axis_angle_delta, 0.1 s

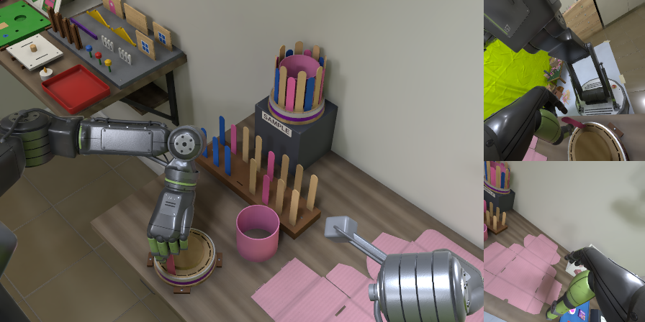R 452 -319 399, 0 0 -100, 100 0 0, 96, tips 15 -12 123, 21 106 124, 4 106 125, -13 107 122, -28 104 102. L 384 136 116, -7 -6 -100, 88 46 -9, 13, tips 15 -27 124, 15 -66 126, 6 -44 69, -10 -42 60, -22 -40 55. Base. Camera 72 -393 1015, 48 49 -73, 71 -70 0

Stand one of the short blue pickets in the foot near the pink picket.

right position: 0.0 0.0 0.0; rotation: -0.93 -0.37 0.02 0.1
left position: 0.0 0.0 0.0; gripper: 0.8; thumb: 0.0 -0.3 0.0; index: 0.0 0.2 0.0; middle: 0.0 0.0 0.4; ring: 0.0 0.0 0.4; little: 0.0 0.0 0.3
base: 0.0 0.0 0.0
